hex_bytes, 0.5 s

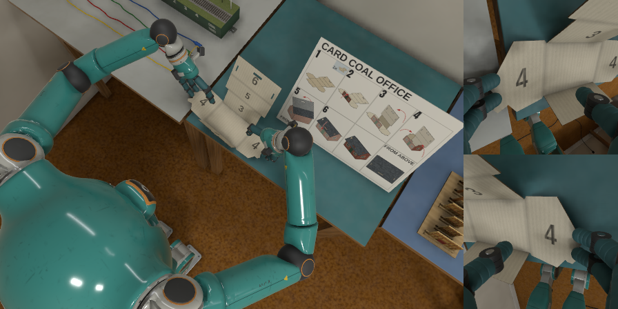R 89 984 335, -32 90 30, 67 44 -60, 63, tips 0 -39 145, 12 41 147, -12 41 147. L -86 978 490, 39 85 -35, 63 -52 -58, 80, tips 0 47 146, 12 -51 146, -12 -51 146. Base. Camera 1040, 1 96 29, 100 -1 0

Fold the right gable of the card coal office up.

7FE5E37217207FB8089DB8008008008007D18038007D77FF7F8A2774E8D880C7FE80680080080080083380A800835808800800800
